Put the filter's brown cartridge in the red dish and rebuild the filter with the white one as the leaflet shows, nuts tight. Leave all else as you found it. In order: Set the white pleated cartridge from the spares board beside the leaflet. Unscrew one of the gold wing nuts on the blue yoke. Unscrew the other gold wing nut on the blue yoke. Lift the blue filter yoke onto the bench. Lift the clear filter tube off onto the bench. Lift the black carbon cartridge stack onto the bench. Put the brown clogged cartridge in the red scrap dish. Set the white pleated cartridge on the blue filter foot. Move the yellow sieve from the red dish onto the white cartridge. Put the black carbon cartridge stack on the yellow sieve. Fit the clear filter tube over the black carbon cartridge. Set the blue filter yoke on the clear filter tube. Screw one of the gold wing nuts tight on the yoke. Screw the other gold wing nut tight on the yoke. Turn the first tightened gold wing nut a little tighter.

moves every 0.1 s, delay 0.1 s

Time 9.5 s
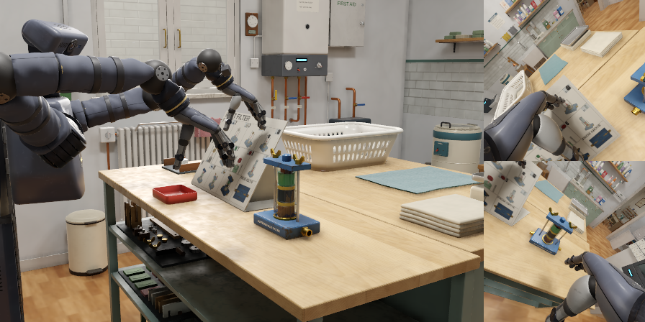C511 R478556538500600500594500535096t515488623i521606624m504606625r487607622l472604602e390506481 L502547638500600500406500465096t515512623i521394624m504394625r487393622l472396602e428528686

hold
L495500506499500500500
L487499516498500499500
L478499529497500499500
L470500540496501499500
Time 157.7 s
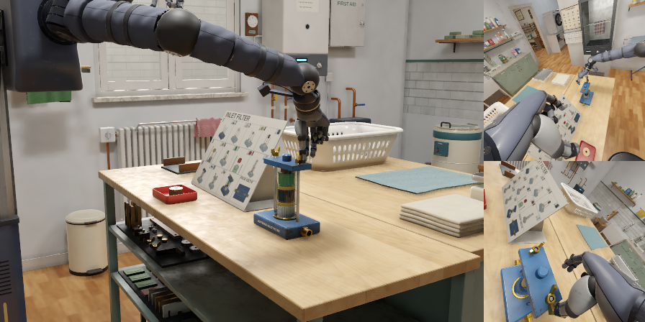C511 R539558575500600500534500594072t509506624i524592626m506592626r490541566l479539560e468484517 L443461660492594466403500523047t515496625i515411626m506457574r490460566l479461559e377464728

R484500509t503493499
R489500515t505495500
R495500518t507497500
R502499518t507500501
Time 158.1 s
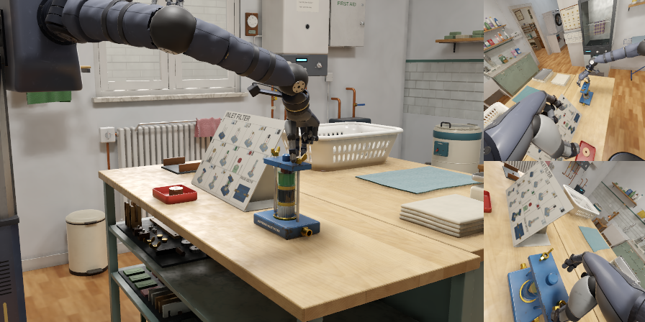C511 R535558579500600500534500594080t510497623i524592626m506592626r490541566l479539560e466484515 L442461660492594466403500523047t515496625i515411626m506457574r490460566l479461559e377464728

R509500517t507502501
R515499512t505504501
R518499506t503506501
R518499499t500508501
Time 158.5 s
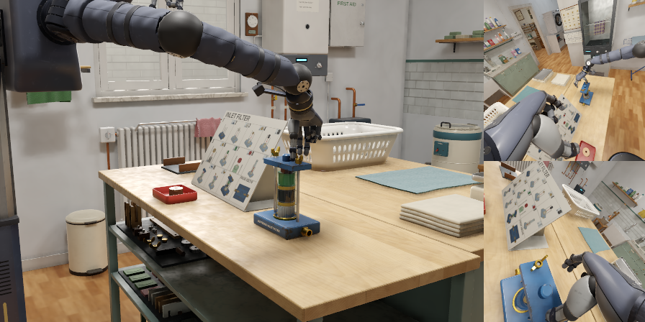C511 R539558584499600500534501594082t521496624i524592626m506592626r490541566l479539560e470486521 L442461660492594466403500523047t515496625i515411626m506457574r490460566l479461559e377464728

R517500492t496508501e505500509
R513500485t494506500
R508500481t492504500
R500500480t491500500
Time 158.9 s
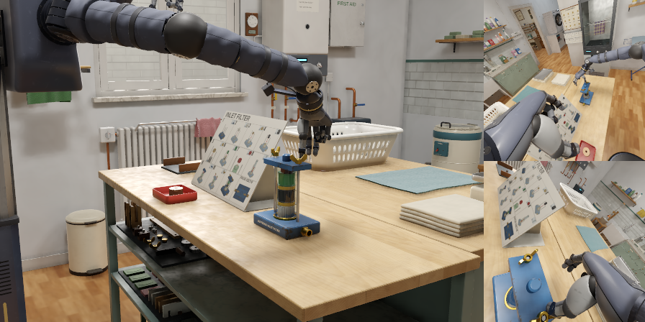C511 R544558581499600500534500594072t521506625i524592626m506592626r490541566l479539560e472486524 L442461660492594466403500523047t515496625i515411626m506457574r490460566l479461559e377464728

R493500481t492497500
R487501485t493495499
R483501491t496493499
R482500500t499492499
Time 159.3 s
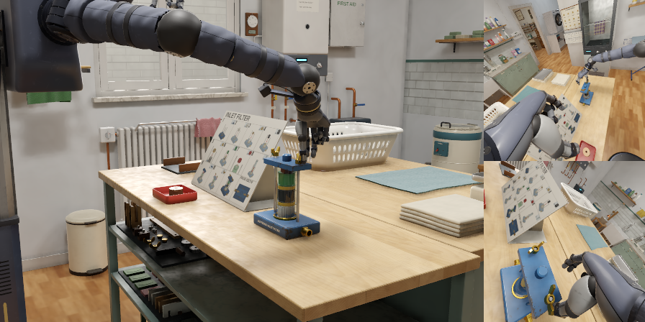C511 R540559575500600500534500594072t510506624i524592626m506592626r490541566l479539560e468485517 L443461660492594466403500523047t515496625i515411626m506457574r490460566l479461559e377464728

R483499508t502493499
R489500514t505494500
R494500516t506497500
R498500512t508500501
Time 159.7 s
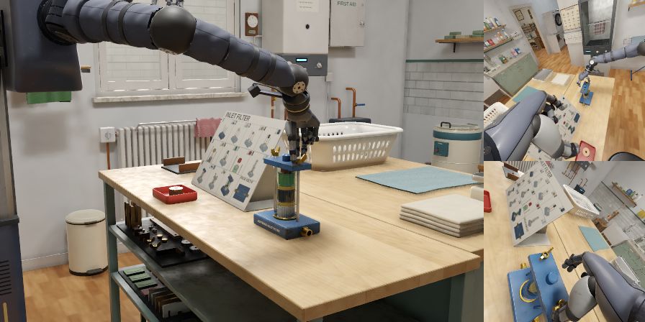C511 R535559579500600500534501594081t510497623i524592626m506592626r490541566l479539560e467484515 L442461660492594466403500523047t515496625i515411626m506457574r490460566l479461559e377464728

Rt507502501
Rt506504501
R500499500t504505501
R501499501t503506501
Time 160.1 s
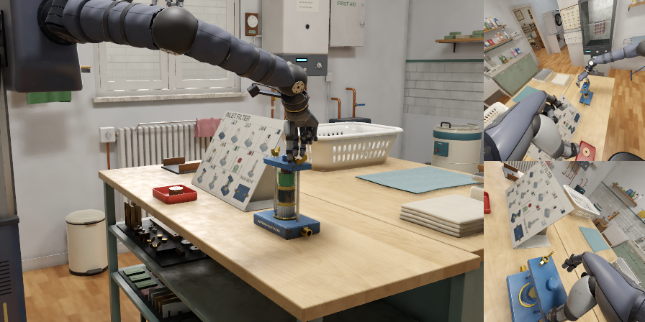C511 R535559580500600500534500594081t515496624i524592626m506592626r490541566l479539560e467484516 L442461660492594466403500523047t515496625i515411626m506457574r490460566l479461559e377464728

R504498507t502506501
R507498513t501506501
R513498512t501507500
R517499508t500507500
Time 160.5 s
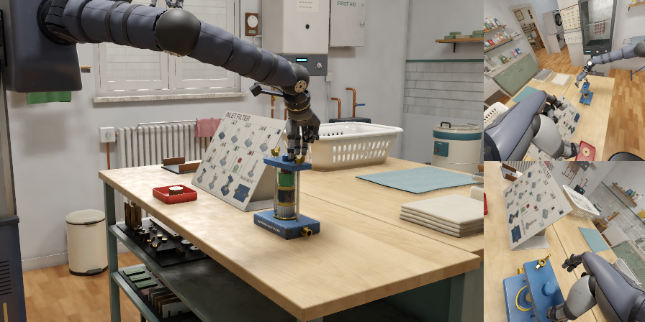C511 R537558583500600500534500594079t518499624i524592626m506592626r490541566l479539560e468485518 L442461660492594466403500523047t515496625i515411626m506457574r490460566l479461559e377464728

R518499500t498507500
R516500492t496504500
R511501485t495502500
R506501481t494500500
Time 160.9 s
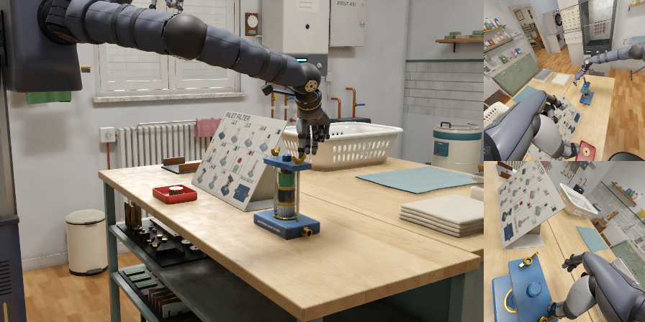C511 R543558583500600500534500594071t519506624i524592626m506592626r490541566l479539560e472487523 L442461660492594466403500523047t515496625i515411626m506457574r490460566l479461559e377464728

R499501481t494498500e496495492
R493501482t495495500
R487500486t496493500
R482501492t498493500
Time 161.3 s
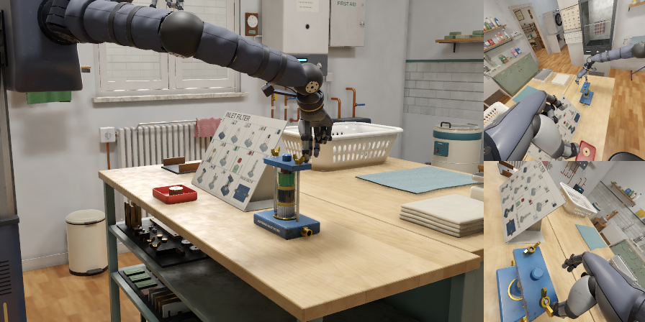C511 R543558576500600500534500594070t513507625i524592626m506592626r490541566l479539560e470486521 L443461660492594466403500523047t515496625i515411626m506457574r490460566l479461559e377464728

R481500501t501493499
R484498507
R490490506t505496500
R496482504t506498500
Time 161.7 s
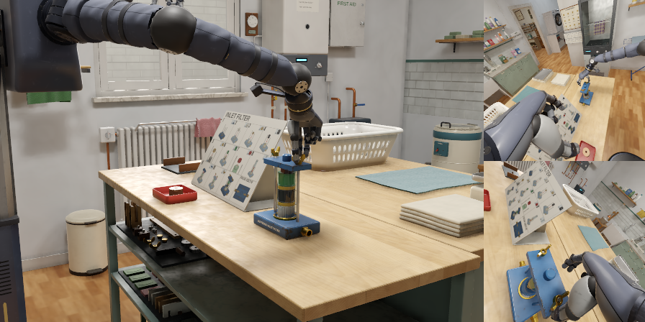C511 R536557576500600500534500594079t510498624i524592626m506592626r490541566l479539560e466483514 L443461660492594466403500523047t515496625i515411626m506457574r490460566l479461559e377464728

R498480505t506500501
R496484509t504502500
R493487520t501503500
R489490532t499503500
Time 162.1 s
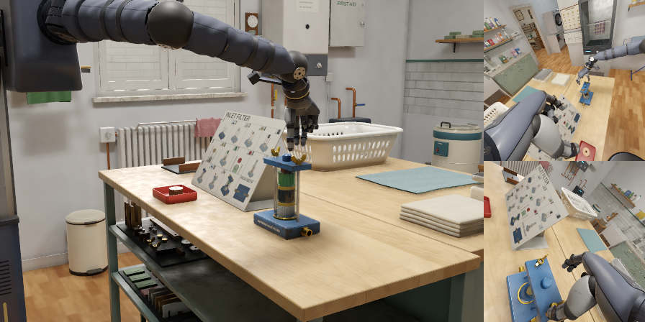C511 R534550579500600500534500594078t516499624i524592626m506592626r490541566l479539560e466482513 L442461660492594466403500523047t515496625i515411626m506457574r490460566l479461559e377464728

R487493540
R486495541
R487498535e508498511
R490501527
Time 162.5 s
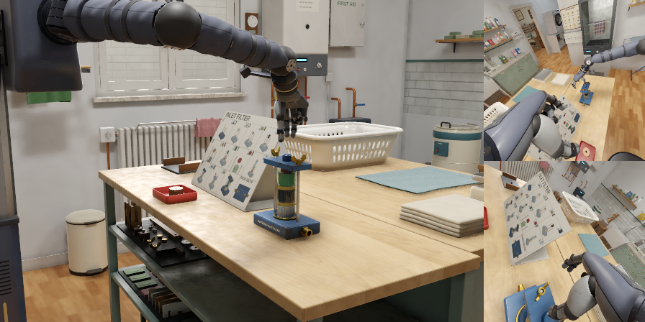C511 R528548597500600500534501594076t515501624i524592626m506592626r490541566l479539560e469481518 L442461660492594466403500523047t515496625i515411626m506457574r490460566l479461559e377464728

R494504516
R497506507
R498505502
hold
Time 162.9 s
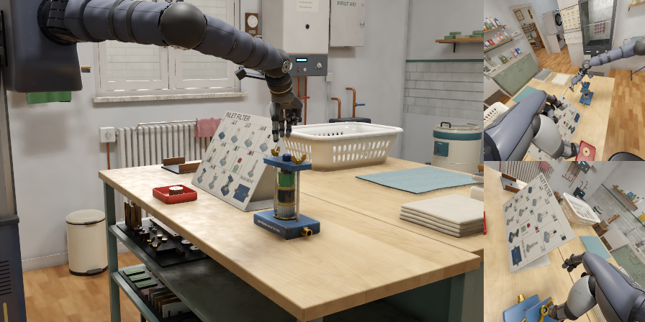C511 R527549602500600500534500594076t515501624i524592626m506592626r490541566l479539560e471482520 L442461660492594466403500523047t515496625i515411626m506457574r490460566l479461559e377464728

hold
hold
R503502493
R506504487
R505509488
